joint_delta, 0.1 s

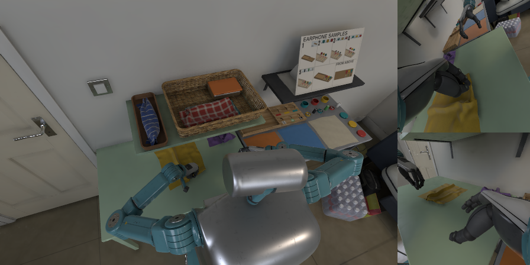R joints 45 84 -69 122 129 -20 -18, 372 -213 96, -24 66 -71, 93 38 3, 69, tips 15 4 124, 21 89 126, 4 89 125. L joints 43 48 -48 136 58 -70 10, 370 99 107, -6 -7 -100, -50 86 -3, 0, tips 14 -47 121, 22 -55 125, 4 -53 124. Torso joints 236. Base. Camera -12 260 1095, 53 -24 -81, -33 -94 6

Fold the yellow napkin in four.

R502501500501498499503501t500500500i500500500m500500500 L501500500500502499500500t500505501i500500500m500498500 B500500500
